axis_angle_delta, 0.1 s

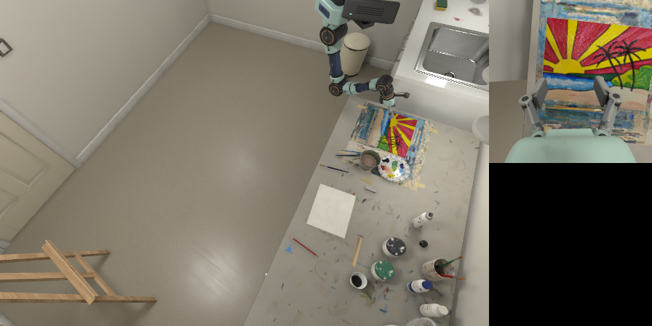R 418 237 101, 34 38 -86, 74 -68 -1, 80. Base. Camera 1096 -912 1451, -47 13 -87, 38 92 -7

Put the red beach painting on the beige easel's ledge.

position: 1.6 -0.7 -4.1; rotation: -0.76 0.62 -0.17 8.6
base: 0.0 0.0 0.0
